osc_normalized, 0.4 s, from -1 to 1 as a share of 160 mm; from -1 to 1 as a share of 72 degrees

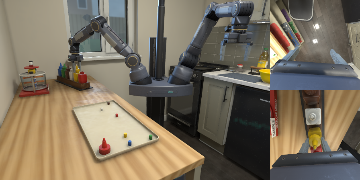R -108 -677 153, 0 0 -100, -74 67 0, 40. L 431 308 305, 0 0 -100, 0 100 0, 110. Base. Camera 1267 -188 395, -96 0 -29, 0 100 0

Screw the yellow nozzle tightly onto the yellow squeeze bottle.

[0.004, 0.006, -0.034, 0.000, 0.000, -0.059, 0.44, 0.000, 0.000, 0.000, 0.000, 0.000, 0.000, -1.00, 0.000, 0.000, 0.000]
